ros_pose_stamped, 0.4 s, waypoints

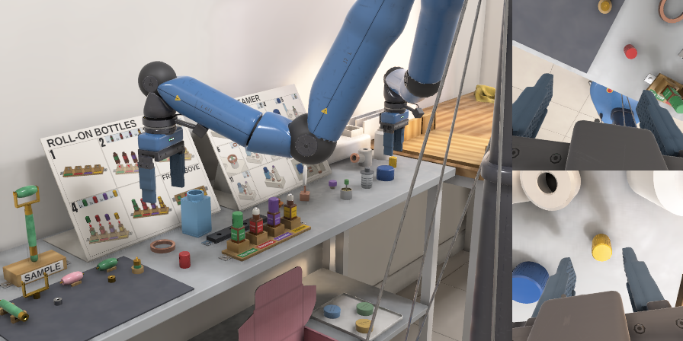R 308 -647 61, 0 0 -100, -21 -98 0, 54. L 522 308 207, 0 0 -100, 0 -100 0, 94. Base. Camera -252 1427 681, 43 -85 -31, -90 -45 -1
right_pose: {position: {x: 0.3079, y: -0.6475, z: 0.0605}, orientation: {x: -0.995, y: 0.104, z: 0.001, w: 0.002}}
right_gripper: {position: 0.0538}
left_pose: {position: {x: 0.5222, y: 0.3084, z: 0.2071}, orientation: {x: -1.000, y: 0.000, z: 0.000, w: 0.000}}
left_gripper: {position: 0.0940}
base: {forward: 0.0000, left: 0.0000, turn_left: 0.000}

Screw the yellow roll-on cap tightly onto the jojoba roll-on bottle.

right_pose: {position: {x: 0.3084, y: -0.6530, z: 0.0474}, orientation: {x: -0.995, y: 0.095, z: 0.001, w: 0.002}}
left_pose: {position: {x: 0.5223, y: 0.3092, z: 0.2068}, orientation: {x: -1.000, y: 0.000, z: 0.000, w: 0.000}}
